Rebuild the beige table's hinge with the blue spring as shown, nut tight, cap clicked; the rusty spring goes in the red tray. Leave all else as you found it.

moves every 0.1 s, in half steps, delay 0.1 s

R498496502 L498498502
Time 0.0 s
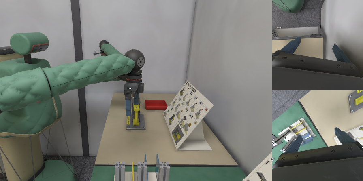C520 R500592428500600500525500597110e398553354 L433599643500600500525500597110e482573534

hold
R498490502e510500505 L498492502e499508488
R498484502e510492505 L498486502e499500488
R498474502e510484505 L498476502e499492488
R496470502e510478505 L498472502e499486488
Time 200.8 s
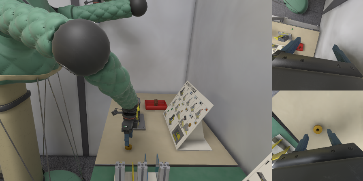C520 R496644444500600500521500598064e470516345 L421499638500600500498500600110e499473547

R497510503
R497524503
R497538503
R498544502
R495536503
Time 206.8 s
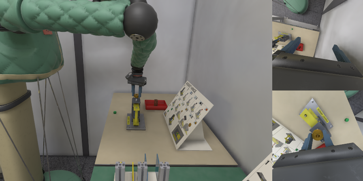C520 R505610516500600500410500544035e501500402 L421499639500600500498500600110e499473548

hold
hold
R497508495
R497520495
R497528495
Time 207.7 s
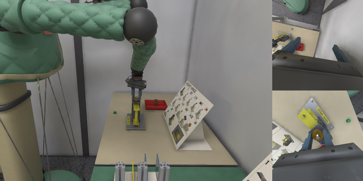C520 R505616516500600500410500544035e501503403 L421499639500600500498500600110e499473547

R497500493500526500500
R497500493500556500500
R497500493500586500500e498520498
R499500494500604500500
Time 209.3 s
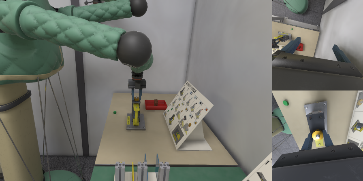C520 R505616516500600501600500493035e496523396 L421499639500600500498500600110e499473547

R498500491498614500500
R498500491498614500500
R496500491500616502500
R496500491500616502500e487542495
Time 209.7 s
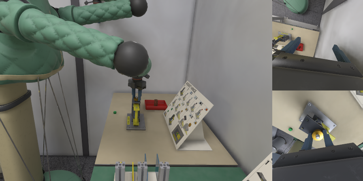C520 R505616516501600501565500424035e494531393 L421499639500600500498500600110e499473547

R496500491500618502500e486542497
R496500491500616502500e486542499
R495500493500616502500e484546499
R495500493500616502500
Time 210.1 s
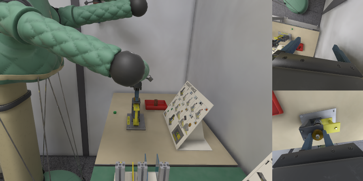C520 R505616516501600500490500401035e491539392 L421499639500600500498500600110e499473547

R495500493500616502500
R495500493500612500500
R495500493500598500500e485540503
R495500493500576500500
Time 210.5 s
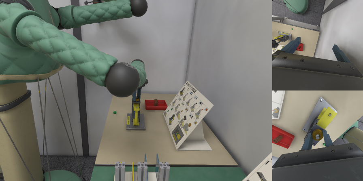C520 R505616516501600500424501435035e487548392 L421499639500600500498500600110e499473547

R497500493500546500500
hold
hold
hold
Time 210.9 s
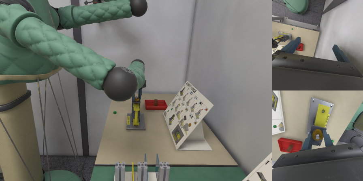C520 R505616516501600500412501452035e487550391 L421499639500600500498500600110e499473547

R497500493500502500512
hold
hold
R497500495
R498498500498484500500
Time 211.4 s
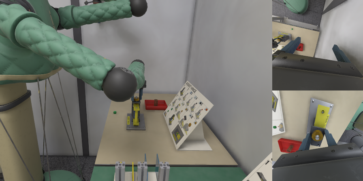C520 R505616515500600500412501452047e486550391 L421499638500600500498500600110e499473547

R498498500498458500500
R498496500500430500500
R498496500500408500500
R498496498500392500500e519456506
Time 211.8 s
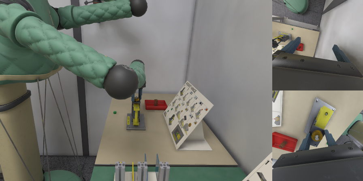C520 R505616515500600500434500425047e488545392 L421499639500600500498500600110e499473548

R498496498500384500500
R498496498500386500500
R496498499500384500500
R498496498500386500500e516460512
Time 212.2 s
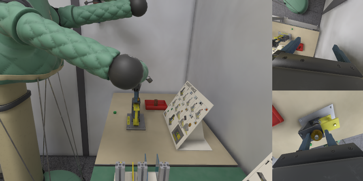C520 R505616515501600500508500400047e492536393 L421499638500600500498500600110e499473548

R498496498500386500500
R498496500500386500500
R496498499500384500500
R496496499500386500500e513464515
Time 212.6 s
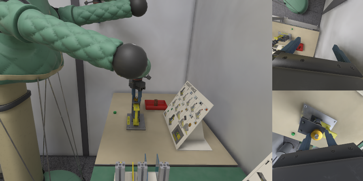C520 R505616516501600500578499438047e495528394 L421499639500600500498500600110e499473548

R498496498500386500500
R498496498500386502500
R498496498500388502500
R498496498500386500500
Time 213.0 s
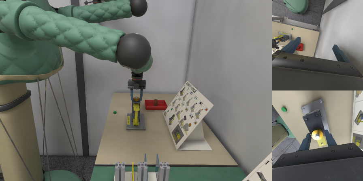C520 R505616516500600500599500513047e497521397 L421499639500600500498500600110e499473548

R498496498500384500500e509470514
R497498497500386500500
R498496500500386500500
R496498499500384500500
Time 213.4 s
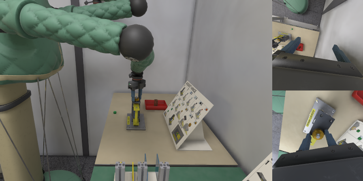C520 R505616515500600500557500582047e499514399 L421499638500600500498500600110e499473548

R498496498500386500500e507474516
R498496498500386500500
R498496498500386500500
R497498497500384500500
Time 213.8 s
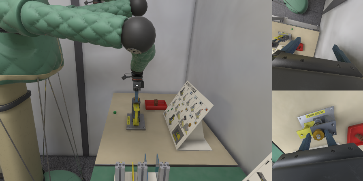C520 R505616516501600500481500598047e500508401 L421499639500600500498500600110e499473548

R497496497500384500500
R498496498500398500500e505480515
R498496500500414500500
R498496500500440500500
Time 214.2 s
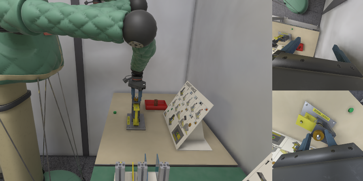C520 R505616515500600500418500557047e501503403 L421499638500600500498500600110e499473548

R498498498500470500500
hold
hold
hold
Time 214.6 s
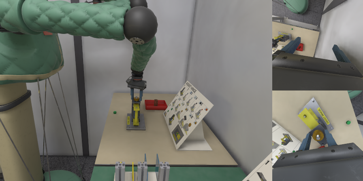C520 R505616515500600500408500539047e501503403 L421499638500600500498500600110e499473548

R496496499500502500460
R496496499500500500460
R498498500500500500460
R498498498500500500460
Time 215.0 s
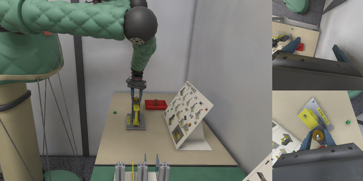C520 R505616516500600500408500540035e501503404 L421499639500600500498500600110e499473548

R498498498500500500490
R498498498500500500490
R498498498500516500490
R498498498500542500500
R500498498500572500500
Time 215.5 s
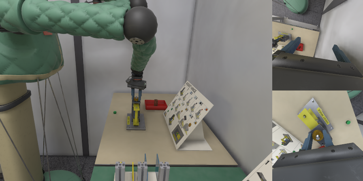C520 R505616516500600500412500547035e501503403 L421499639500600500498500600110e499473547

R500498498500596500500
R500498498500610500500e497528495
R501498496500614500500
R501498496500618500500
